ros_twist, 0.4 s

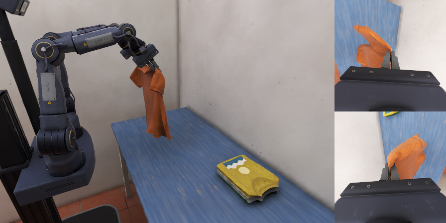R 533 -107 517, 58 1 -82, -82 -1 -58, 4. L 531 185 517, 57 9 -82, 82 1 57, 2. Base. Camera 211 -984 731, 35 84 -42, 92 -40 -4

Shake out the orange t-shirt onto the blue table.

right_twist: {linear: {x: -0.091, y: -0.002, z: 0.133}, angular: {x: 0.00, y: 0.01, z: 0.00}}
right_gripper: {position: 0.006}
left_twist: {linear: {x: -0.090, y: -0.003, z: 0.134}, angular: {x: 0.00, y: 0.01, z: 0.00}}
left_gripper: {position: 0.000}
cmd_vel: {linear: {x: 0.001, y: 0.000}, angular: {z: 0.000}}
